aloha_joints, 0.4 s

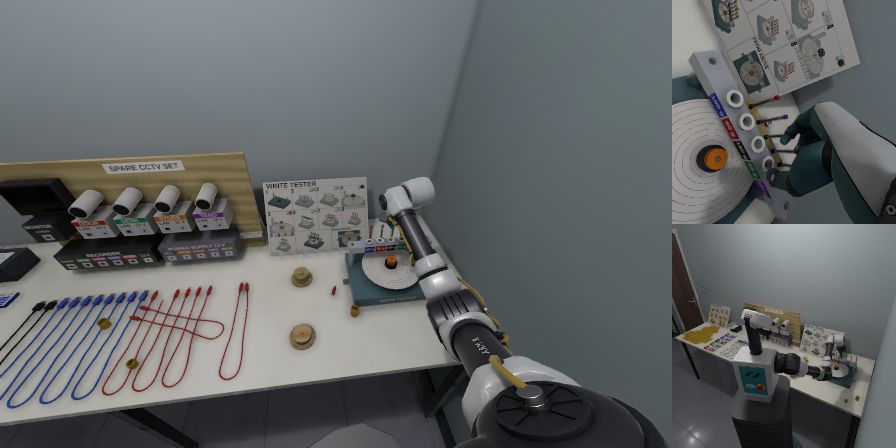R joints 34 34 78 22 -80 -17, 548 -519 206, -9 -30 -95, 99 4 -11, 21, tips 15 21 125, 15 72 125, 7 44 74, -10 40 66, -21 39 59. Torso joints 423. Base. Camera 71 -45 738, 70 -35 -62, -45 -89 0
[0.596, 0.588, 1.362, 0.377, -1.401, -0.304, 0.22, 0.015, 0.021, 0.125, 0.015, 0.072, 0.125, 0.007, 0.044, 0.074, -0.010, 0.040, 0.066, -0.021, 0.039, 0.059, 0.423, 0.000, 0.000, 0.000]

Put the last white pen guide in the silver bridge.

[0.599, 0.608, 1.362, 0.428, -1.404, -0.319, 0.22, 0.015, 0.021, 0.125, 0.015, 0.071, 0.125, 0.007, 0.044, 0.075, -0.010, 0.040, 0.066, -0.021, 0.040, 0.059, 0.422, 0.000, 0.000, 0.000]
